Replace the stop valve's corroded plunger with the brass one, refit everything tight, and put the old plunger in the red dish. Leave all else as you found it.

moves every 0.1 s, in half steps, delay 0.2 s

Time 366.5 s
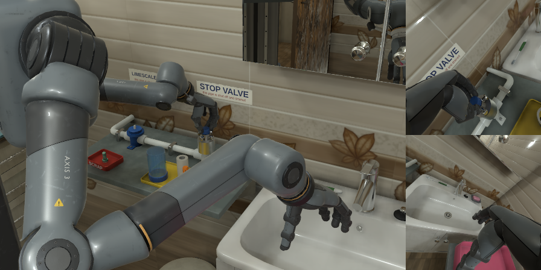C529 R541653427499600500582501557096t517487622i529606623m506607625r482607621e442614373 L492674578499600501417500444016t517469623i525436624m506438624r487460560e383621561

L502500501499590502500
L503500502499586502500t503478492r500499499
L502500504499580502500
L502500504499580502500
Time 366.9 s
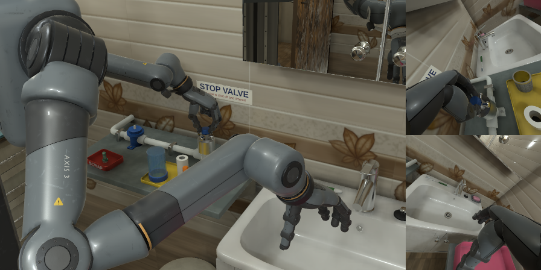C529 R541653427499600500582501557096t517487622i529606623m506607625r482607621e442614373 L492674578500600501401499513016t517469623i525436624m506438624r487459557e382603578

L503500502499586502500
L503498500497590500500
L503498500497562500500
L504498498497524500500
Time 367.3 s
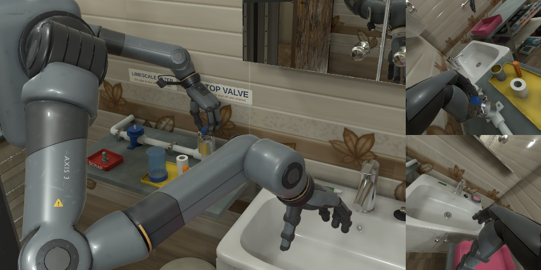C529 R541653427499600500583501556096t517487622i529606623m506607625r482607621e442614373 L492674578500600501428499570016t517469623i525436624m506438624r487458557e394594583

hold
hold
L501498498500498500500t501486496i500506498m500506498
L501498498500494500500t500498500i500501500m500501500
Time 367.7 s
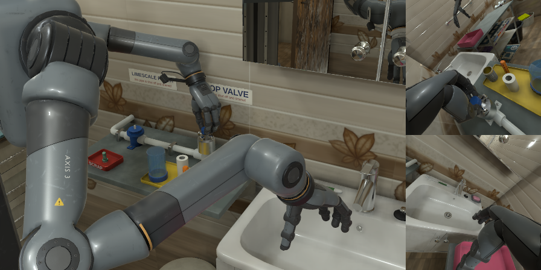C529 R541653427499600500582501557096t517487622i529606623m506607625r482607621e442614373 L493674578501600500443501582016t518469623i525436624m506438624r487458557e401594582

L501498498500478500500t500501500i500499500m500499500
L503500500500460500500t500501500i500498500m500498500
L500500500502442501500t500501500i500497500m500498500
L497500500502428501500t501501499i500497500m500497500e443504504
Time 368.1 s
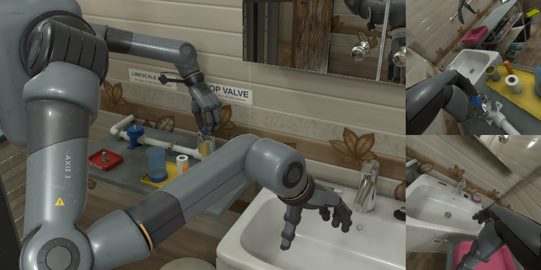C529 R541653427499600500582501557096t517487622i529606623m506607625r482607621e442614373 L493674578500600500433500575020t517472624i525435624m506437624r487458557e399594582

L498502499501424498500t500505499i501494500m500494500r500501503
L500500497500424497500t500505500m500494500r500501505e448534482
L501500496500422497500i500498500r500502507
L501502498501414498500i500500501r500501506
